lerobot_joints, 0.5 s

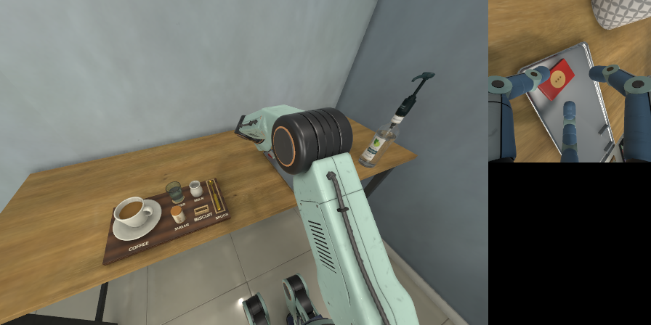R joints 3 30 78 -54 55 164, 628 -195 53, 19 -68 -71, -74 -57 34, 55, tips 0 -36 146, 31 18 146, -31 18 146. Torso joints 52. Base. Head -22 43. Camera 91 179 550, 68 -27 -68, -37 -93 0
{"j1.pos": 2.6, "j2.pos": 30.3, "j3.pos": 78.3, "j4.pos": -53.6, "j5.pos": 55.2, "j6.pos": 163.6, "grip.pos": 39, "thumb_x.pos": 0.0, "thumb_y.pos": -35.7, "thumb_z.pos": 146.5, "index_x.pos": 30.9, "index_y.pos": 17.6, "index_z.pos": 146.4, "middle_x.pos": -31.0, "middle_y.pos": 17.8, "middle_z.pos": 146.3, "t1.pos": 51.6, "forward.pos": 0.0, "left.pos": 0.0, "turn_left.pos": 0.0, "pan.pos": -21.8, "tilt.pos": 42.9}

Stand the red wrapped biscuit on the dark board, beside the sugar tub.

{"j1.pos": 2.8, "j2.pos": 30.8, "j3.pos": 81.6, "j4.pos": -56.5, "j5.pos": 51.4, "j6.pos": 169.3, "grip.pos": 39, "thumb_x.pos": 0.0, "thumb_y.pos": -35.6, "thumb_z.pos": 146.5, "index_x.pos": 31.4, "index_y.pos": 17.1, "index_z.pos": 146.3, "middle_x.pos": -31.7, "middle_y.pos": 17.5, "middle_z.pos": 146.2, "t1.pos": 51.6, "forward.pos": 0.0, "left.pos": 0.0, "turn_left.pos": 0.0, "pan.pos": -21.8, "tilt.pos": 42.9}
